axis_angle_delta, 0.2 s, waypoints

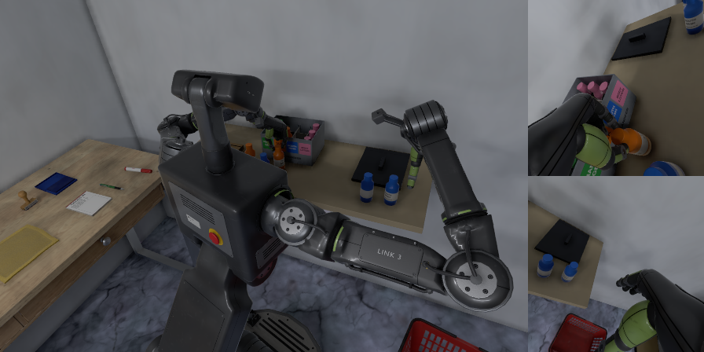R 363 -340 263, 1 0 -100, 100 0 1, 96, tips 15 -12 123, 21 106 124, 4 106 125, -13 107 122, -28 104 102. L 443 203 104, 0 0 -100, -88 48 0, 11, tips 15 -27 124, 15 -64 125, 7 -43 74, -10 -41 66, -22 -39 59. Base. Camera -358 -537 797, 55 58 -60, 66 -74 -10

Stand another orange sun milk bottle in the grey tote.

right position: 0.0 0.0 0.0; thumb: 0.0 0.0 0.0
left position: 0.0 0.0 0.2; gripper: 0.0; thumb: 0.1 -1.6 -0.5; index: 0.2 1.6 -0.5; middle: 0.0 0.0 -0.3; ring: 0.0 0.0 -0.3; little: 0.1 0.0 -0.3
base: 0.0 0.0 0.0
